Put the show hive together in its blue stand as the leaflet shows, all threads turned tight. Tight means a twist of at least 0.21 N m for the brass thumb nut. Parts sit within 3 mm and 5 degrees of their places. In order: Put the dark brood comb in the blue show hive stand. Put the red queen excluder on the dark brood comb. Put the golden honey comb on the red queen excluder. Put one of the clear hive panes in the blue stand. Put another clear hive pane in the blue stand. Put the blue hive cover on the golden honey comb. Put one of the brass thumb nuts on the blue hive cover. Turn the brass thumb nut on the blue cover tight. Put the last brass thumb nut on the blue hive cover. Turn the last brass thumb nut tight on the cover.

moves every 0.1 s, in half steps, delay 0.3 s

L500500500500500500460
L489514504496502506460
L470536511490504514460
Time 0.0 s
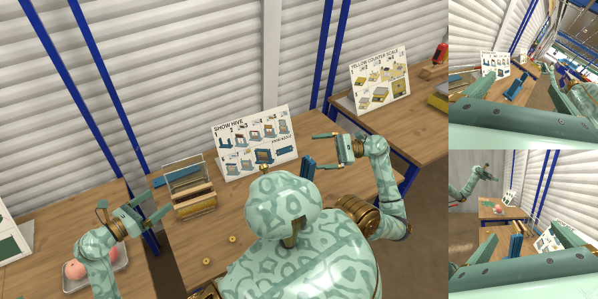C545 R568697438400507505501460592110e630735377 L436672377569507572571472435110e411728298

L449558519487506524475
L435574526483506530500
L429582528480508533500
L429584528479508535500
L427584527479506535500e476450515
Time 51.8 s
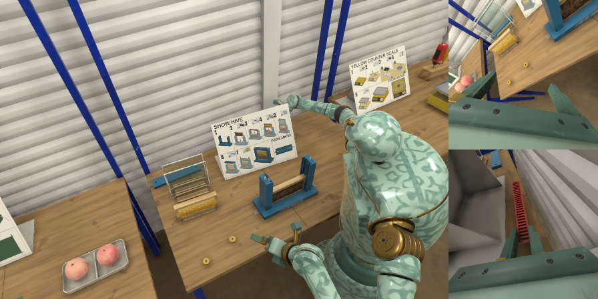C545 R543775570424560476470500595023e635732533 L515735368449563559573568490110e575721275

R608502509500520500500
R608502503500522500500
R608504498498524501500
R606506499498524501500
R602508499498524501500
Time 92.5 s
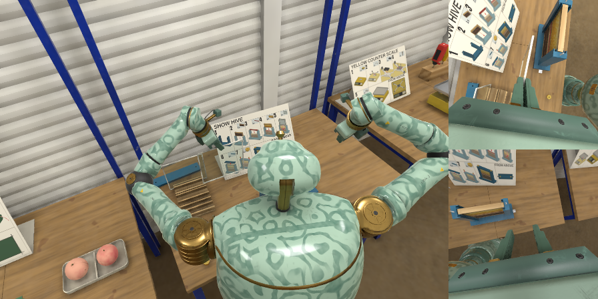C545 R592678437504590544586474544040e651664396 L482700458542589518538500408003e411683401

L592454483
L591454481
L591452481502498499500
L592452483
L592452483e583466523
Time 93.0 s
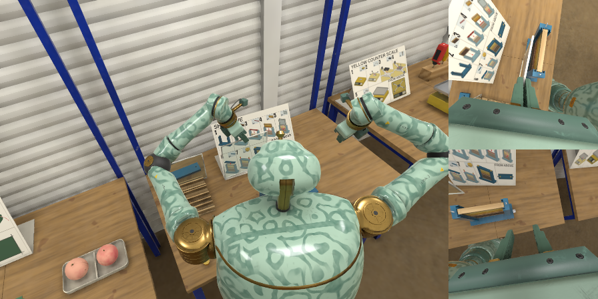C545 R592678437504590544586474544040e651664396 L507687454542589518540500408003e427675413

L590454484500498500500
L590454484
L590460484501498497500
L584482484501498497500
L574508486
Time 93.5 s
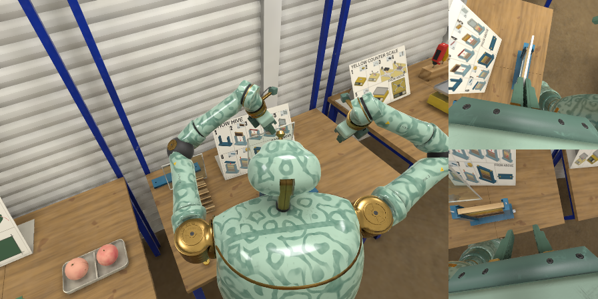C545 R592678437504590544586474544040e651664396 L532675450541589519542500409003e449664419

L548534491
L521552494
R497498499 L505552496
L499540498
L499522498
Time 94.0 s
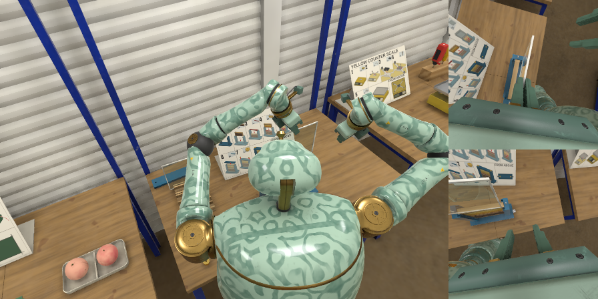C545 R592678437504590544586474544040e651664396 L551676447542589520543500410003e466661420

hold
hold
hold
hold
hold
L501502502502498499500
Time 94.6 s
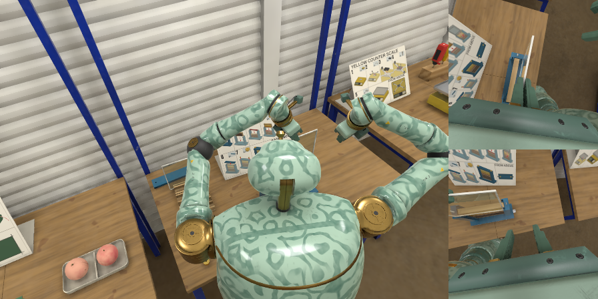C545 R592678437504590544586474544040e651664396 L551684446542589519543500409003e465667421

L501506504503496501500e503510501
L501506504
L501506502502498499500
L500508500
L499508498
L499508498
